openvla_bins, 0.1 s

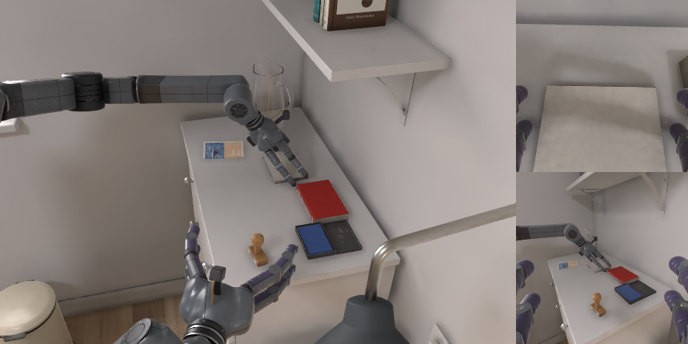R -29 139 834, 24 -52 82, 97 17 -18, 151, tips 22 -87 176, 22 87 176, -22 87 176, -22 -87 176. L 96 -36 1472, 56 58 59, 24 57 -78, 151, tips 22 93 173, 22 -94 173, -22 -94 173, -22 93 173. Camera 867, 0 -81 -59

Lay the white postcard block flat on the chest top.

128 128 128 128 128 128 255 128 128 128 128 128 128 128 128 128 128 128 128 128 128 128 128 128 128 255 128 120 130 128 136 130 128 137 130 128 121 130
